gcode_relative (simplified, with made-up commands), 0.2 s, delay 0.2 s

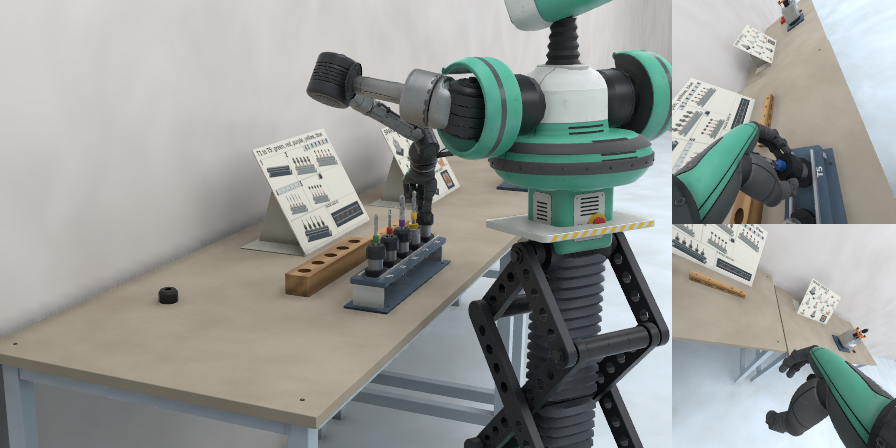R 357 -420 1061, 0 1 -100, 100 9 0, 58, tips 15 10 124, 24 83 125, 6 83 125, -10 40 66, -22 40 59. L 436 45 932, -2 1 -100, -89 46 2, 35, tips 15 -22 124, 23 -71 125, 6 -72 126, -9 -40 59, -21 -40 54. Base. Camera -1479 1286 1473, 86 -45 -24, -46 -89 0

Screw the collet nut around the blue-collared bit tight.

T1 G91 G1 X0.0 Y0.0 Z0.0 A0.0 B0.0 C0.0 S58.4
T2 G91 G1 X-0.3 Y-1.1 Z0.2 A0.0 B0.1 C-8.9 S19.9
